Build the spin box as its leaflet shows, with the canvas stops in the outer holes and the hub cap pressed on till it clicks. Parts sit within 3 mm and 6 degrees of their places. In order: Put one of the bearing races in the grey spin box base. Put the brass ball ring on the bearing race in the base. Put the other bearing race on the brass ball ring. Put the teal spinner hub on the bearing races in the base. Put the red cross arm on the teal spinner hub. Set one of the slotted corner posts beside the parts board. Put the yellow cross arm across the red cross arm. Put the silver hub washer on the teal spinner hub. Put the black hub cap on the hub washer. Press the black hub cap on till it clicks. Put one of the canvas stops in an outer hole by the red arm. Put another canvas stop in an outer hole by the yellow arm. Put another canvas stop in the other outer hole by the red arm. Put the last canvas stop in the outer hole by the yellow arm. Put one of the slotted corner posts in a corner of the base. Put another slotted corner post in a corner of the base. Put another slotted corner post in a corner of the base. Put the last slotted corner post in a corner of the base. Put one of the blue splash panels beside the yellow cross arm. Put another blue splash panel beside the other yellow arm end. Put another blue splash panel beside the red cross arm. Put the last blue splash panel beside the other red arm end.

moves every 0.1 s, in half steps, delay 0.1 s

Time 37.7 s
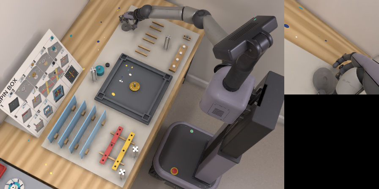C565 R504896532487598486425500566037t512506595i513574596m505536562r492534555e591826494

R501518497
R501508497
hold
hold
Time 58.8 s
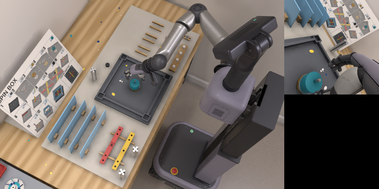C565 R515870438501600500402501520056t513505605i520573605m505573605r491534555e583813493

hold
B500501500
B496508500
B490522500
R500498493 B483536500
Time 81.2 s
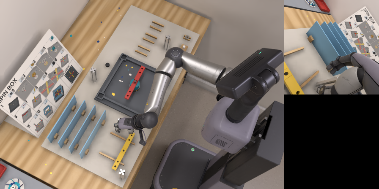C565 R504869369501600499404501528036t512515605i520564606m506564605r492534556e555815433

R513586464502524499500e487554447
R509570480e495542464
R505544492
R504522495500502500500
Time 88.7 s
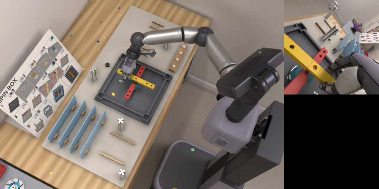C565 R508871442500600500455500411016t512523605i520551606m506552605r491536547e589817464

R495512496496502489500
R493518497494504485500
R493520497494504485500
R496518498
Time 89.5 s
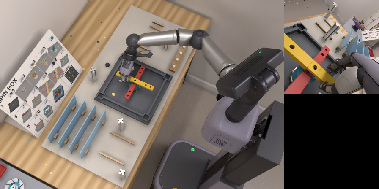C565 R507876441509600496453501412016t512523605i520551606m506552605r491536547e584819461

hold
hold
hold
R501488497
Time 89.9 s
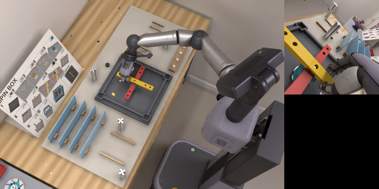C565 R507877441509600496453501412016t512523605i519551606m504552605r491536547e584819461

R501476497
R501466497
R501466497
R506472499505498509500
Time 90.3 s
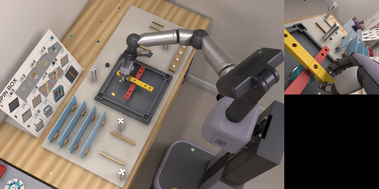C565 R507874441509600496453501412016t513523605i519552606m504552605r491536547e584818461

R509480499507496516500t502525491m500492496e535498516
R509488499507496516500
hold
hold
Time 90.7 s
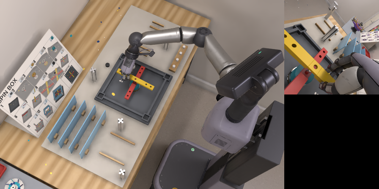C565 R508871441502600500454501411016t512523605i519552606m504552605r491536547e588817463

R501498497
hold
hold
R499506498498500497500
R498514497495500491500
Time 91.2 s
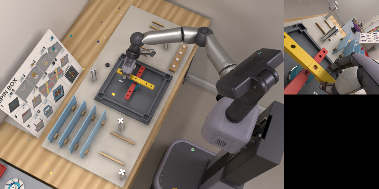C565 R508871441501600500455500411016t511523605i519552606m504552605r491536547e589817464

R495520496493500488500
R495522496493500488500
R496520498495500491500
R499516498
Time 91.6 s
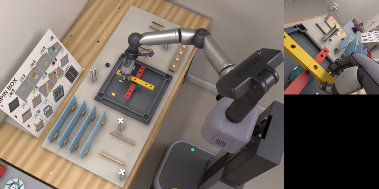C565 R507873441506600497455500411016t511523605i519552606m504552605r491536547e586818462

R499514498
R501512497
R501508497
hold
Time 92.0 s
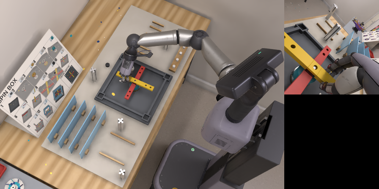C565 R507876441508600495455500411016t511523605i519552606m504552605r491536547e584820461

hold
hold
R502498499505500509500
R504498500509500515500
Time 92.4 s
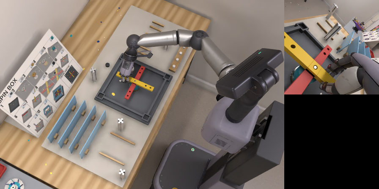C565 R507877441508600496455500411016t511523605i519552606m504552605r491536547e584820461

R505500501
R503502498503500510500
R500504496
R498504492
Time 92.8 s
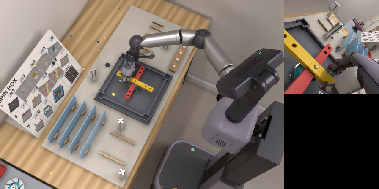C565 R508877441501600499455500411016t512523605i519552606m504552605r491536547e587819463

hold
R499500494
R500502496500500496500
R499506498497500490500
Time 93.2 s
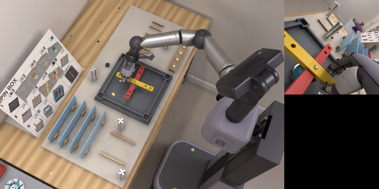C565 R507878441500600499455499411016t511523605i519551606m504553605r491536547e587820463

R500508500495500487500
R500510500495500487500
R500508500497502490500
R503506501499504494500
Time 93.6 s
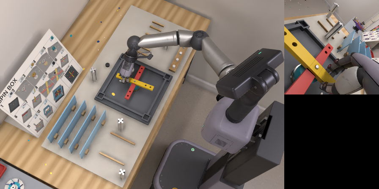C565 R507879441507600496455500411016t511523605i519551606m504553605r491536547e584820461

hold
R503504501500502500500
hold
hold
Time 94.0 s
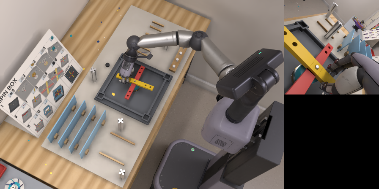C565 R507879441508600495453500412016t511523605i519551606m504553605r491536547e584820461

hold
R501498497503498505500
R502492496506498510500
R501486495508498514500
R501482495509498515500
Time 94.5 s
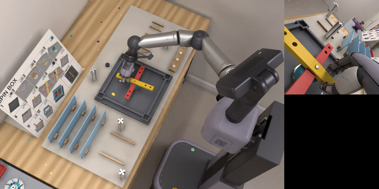C565 R507879441505600497454499411016t511523605i519551606m504553605r491536547e585820462

R499488494
R500494496504498507500
R503500501
R502502503
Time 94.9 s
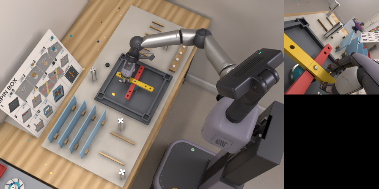C565 R507877441499600500455500411016t511523605i519551606m504553605r491536547e588819463

R503502505
hold
R500502500497500495500
R499506498496500489500
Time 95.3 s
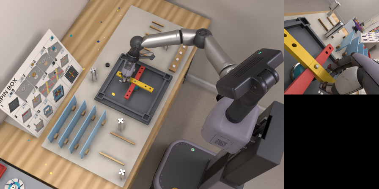C565 R507878442499600500455500411016t512523605i519552606m504553605r491536547e588819463

R498510497494500485500
R497510495494500485500
R500506496494502490500
R501502497497504495500
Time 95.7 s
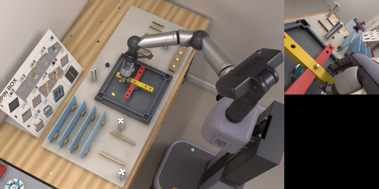C565 R507880441506600497455500411016t511523605i519552606m504553605r491536547e585820461

R502500499
hold
hold
Rt501513497i499492498m500495499
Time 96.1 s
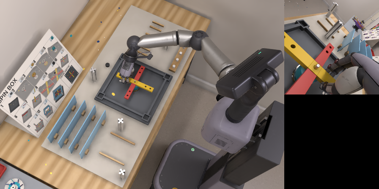C565 R507880441508600495453500412016t511523605i519552606m504553605r491536547e584820461

R501496497t501500500i500499500m500499500
Rt500499500i500501500m500501500
R501494497t500498500i500503500m500503500
R501488497t500497499i499504499m500504499e503502501
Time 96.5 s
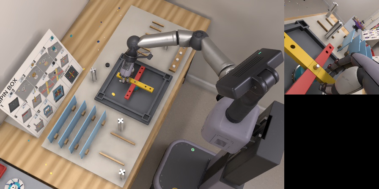C565 R507880441508600496453500412020t511521605i520553607m504554605r491536547e584820461

R501480497t500493500i499511499m500508500r500499502
R501474497t501495500i500509499r500499504
R502474499m501505500r500499504
R502480499t501500500i501501500r500499505
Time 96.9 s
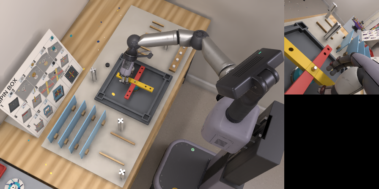C565 R507877441508600496453500412034t512515605i519563606m504561605r492535550e585820461

Rr500499504
R501494497r500499504
hold
hold
hold
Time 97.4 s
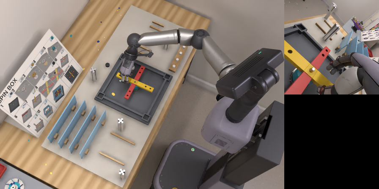C565 R507875441508600496453500412034t512516605i520563606m505563605r492534555e585819462

Ri500501500
Rt500494501i499508501m499493497
Rt500485501i496517501m499480483
Rt500478499i494522499m500475466
Rt501480498i495518497m500483467
Ri497510497m501494479
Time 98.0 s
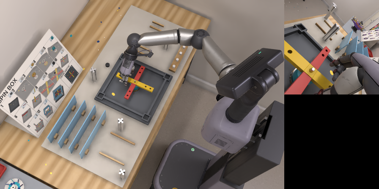C565 R507875441508600496453500412049t512499605i515583606m504539580r492534555e585819462

Rm501498491
Rt500498499m500499495
Rm500500496
Rt500505501i499497501
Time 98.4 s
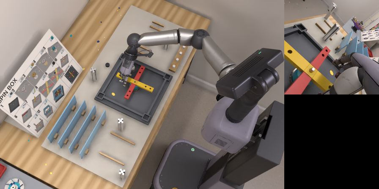C565 R507875441508600496453500412059t513490603i513588604m505536564r492534555e585819462

R511492507500504500500t500510499i499491498
R524486521502510499500t500514494i499488493
R546478542502518499500t500514487i500488488
R569472561503526501500t500510488i501490488
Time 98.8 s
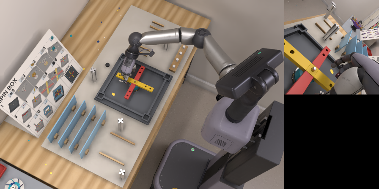C565 R509874443508600496451500413040t513503601i512575601m505536563r492534555e587818463

R587470576503532501500t500510492i501490493e612482536
R596468583504534502500t500505499i500501500e621480531
R598470586503536501500t500506498i500495498m500500499r500500499e622482521
R599470588503536501500t500504499i500495499r500499500e623480511
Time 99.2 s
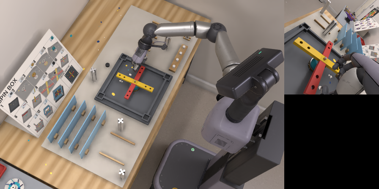C565 R523869456506600496436501423026t513513592i513568593m505536563r492534555e603815468

R599472588503538501500i501493497r500500499e618484502
R600472589503538501500t500498500i500499500r500500501
R600472589503538501500t500499500i500498500
R600474589503538501500t501505499i501494499m500500498r500500499
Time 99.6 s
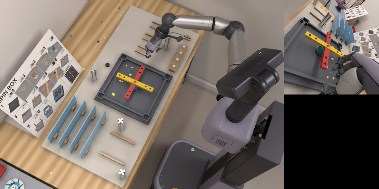C565 R539865471505600497421501439021t513515590i514562591m505536562r492534555e622812470

R599476588503536501500t500501500i500500501m500500501r500500499
R600478589504536502500t500501500m500500501r501500500
R600484589504538502500i499504501r500500501
R601492591503538501500
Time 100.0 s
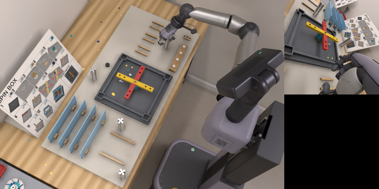C565 R555861486503600497410501456019t513517590i514561592m505536562r492534555e637810467

R600504589503538501500
R598514591503538501500
R595532585503536501500
R590546581503534501500
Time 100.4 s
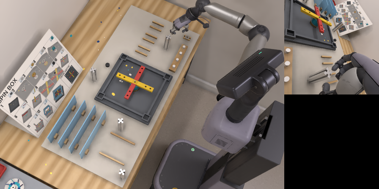C565 R572862501501600498403501477019t513517590i514562592m505536562r492534556e648809462

R579566570503528501500
R564582557504524500500
R547596544503518501500
R535604531503514501500
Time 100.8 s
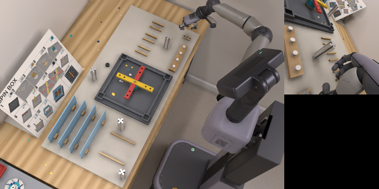C565 R584873512500600499400500493019t513517590i514562592m505536562r492534556e651809461

R520596518
R512578509502506499500
R505550504
hold
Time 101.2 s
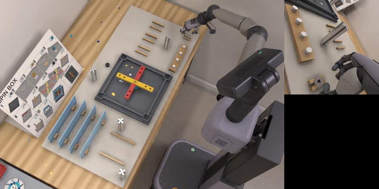C565 R588888516500600499400500498019t513517590i514562592m505536562r492534556e646811463

R499506498502500499500
hold
hold
R499498498
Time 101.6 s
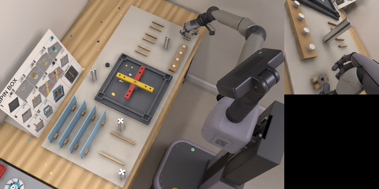C565 R588890516501600500400501498019t513517590i514562592m505536562r492534556e645811464

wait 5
R496498498
hold
hold
hold
R498512501
R499526503
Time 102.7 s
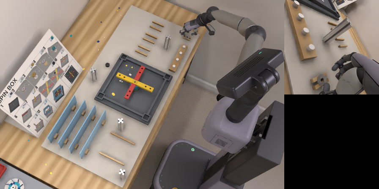C565 R588890516501600500400501498019t513517590i514562592m505536562r492534556e645811464

R499534503
R499530503
R500522500
R501514497
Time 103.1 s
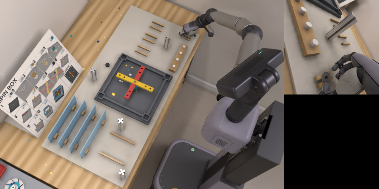C565 R588895517501600500400501498019t513517590i514562592m505536562r492534556e642813465

R501508497
hold
R499502498500498500500
hold
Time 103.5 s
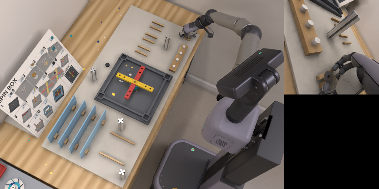C565 R588897517500600500400500498019t513517590i514562591m505536562r492534556e641813465

Ri500500501
R501502497500500500500
hold
hold
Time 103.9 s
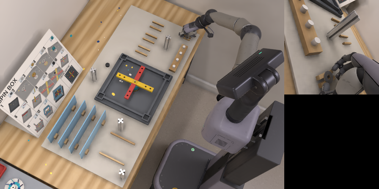C565 R587897517500600500400500497019t513517590i514561591m505536562r492534556e640813465

hold
Rt501505500i500496501
hold
Ri501495500
Ri500495500
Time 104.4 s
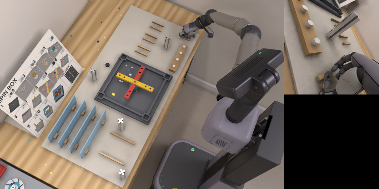C565 R587897517500600500400500497014t514521590i514559591m505536562r492534556e640813465

R502502499t500501500i500495500
Rt500501500i500496501
Rt500502500i500496501
Rt500503501i500496501
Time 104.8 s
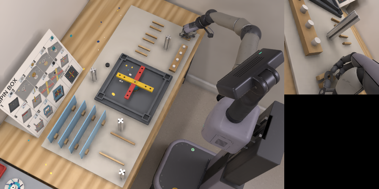C565 R587897517500600500400500497010t514523590i515554591m505536562r492534556e640813465

Rt500501500i500499500
Rt500503498i500497498m500500498r500500498
Rm500500497
Rt501504499i501495499r500500497
Rt501505499i501494499m500500497
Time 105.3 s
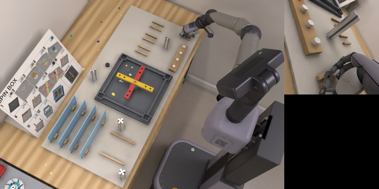C565 R587897517500600500400500497009t514523590i515554591m505537561r492534554e640813465

hold
Rm500500497r500500498
hold
hold
Rm500500498r500500498
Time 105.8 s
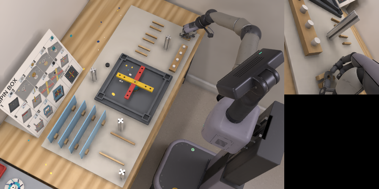C565 R587897517500600500400500497009t514523591i515554591m505537556r492534551e640813465

R501500497
R501498497
R501496497m500501498r500501498
R501492497
R499484498
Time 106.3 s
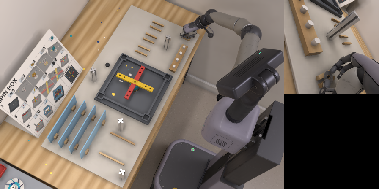C565 R588896517500600500400500497009t515523591i515553592m505537554r492534548e641813465

R498468497
R495448496t500505497r500501499
R489422486
R478400476500498500500
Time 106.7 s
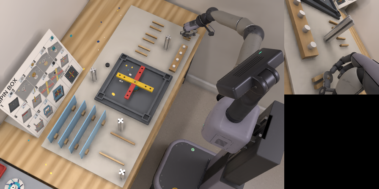C565 R587891516500600500400500497010t515523591i515553592m505538553r492535547e643812464

R464392459500496500500
R447396443500494500500
R430410425500492500500
R418426414500490500500
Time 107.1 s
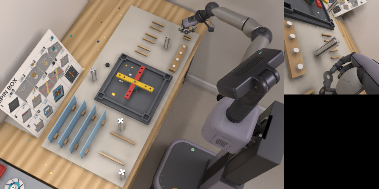C565 R581875510500600500400500495009t515524591i515554592m505538553r492536547e651810461

R410444404500490500500
R406460398500488500500
R403472395500488500500
R402482393500488500500
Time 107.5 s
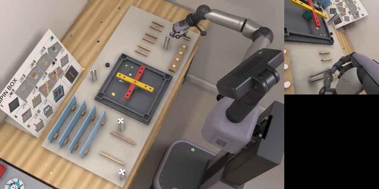C565 R567866494500600500401500489009t515524591i515554592m505538553r492536547e652809460

R402490393498488501500
R401498392498488501500
R402502391498488501500
R401504392500488500500
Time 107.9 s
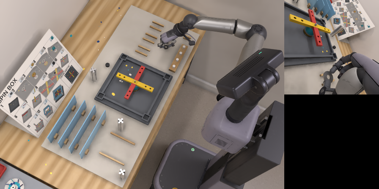C565 R551864477500600500402500483009t515524591i515554592m505538553r492536547e645809464

R403506392500490500500
R401508392500490500500
R403510392500488500500
R403512392500488500500
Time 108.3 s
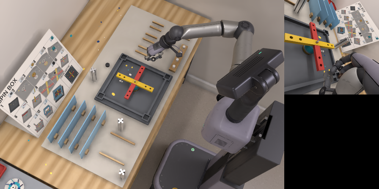C565 R535866460501600500403501477009t515524591i515554592m505538553r492536547e632810468

R405516396501488502500e395532504
R411522402501490502500e400538499
R430528421498492501500e417542494
R450528444
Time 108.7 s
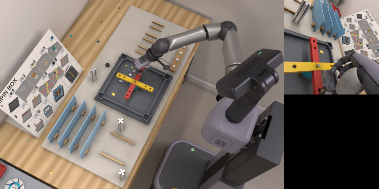C565 R520869444501600500405501470009t515524591i515554592m505538553r492536547e614813470

R473522467
R488512484501498502500t500504498i501494496
hold
hold
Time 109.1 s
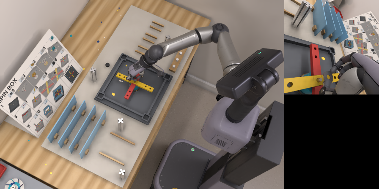C565 R515872438500600500405500469009t515523591i515554592m505538553r492536547e606816469

hold
R501508497493500500500
R502516499486500499500
R503524501481500500500
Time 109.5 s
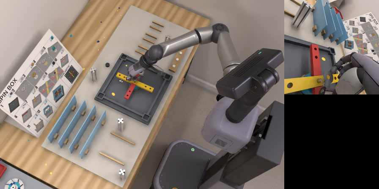C565 R515873438500600498405500468010t515523591i515554591m505538553r492536547e606817469

R501524502481500500500
R502522499
R500518500493502500500
R501514497
